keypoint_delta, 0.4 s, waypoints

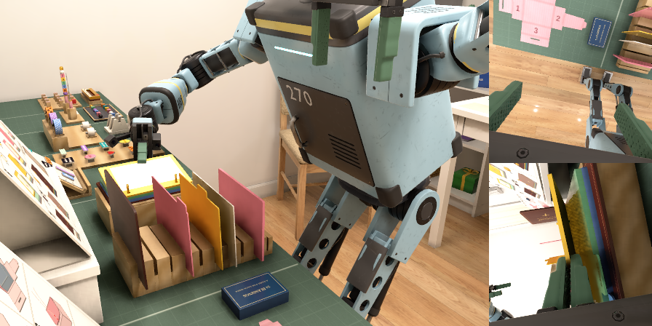R -242 404 1005, 16 18 -97, -10 98 17, 4. L 134 104 598, 0 100 0, -49 0 87, 110. Base. Camera 506, 0 38 93, 100 0 0

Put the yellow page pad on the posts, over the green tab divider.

R500500501501486497498515502 L500500500 B500500500
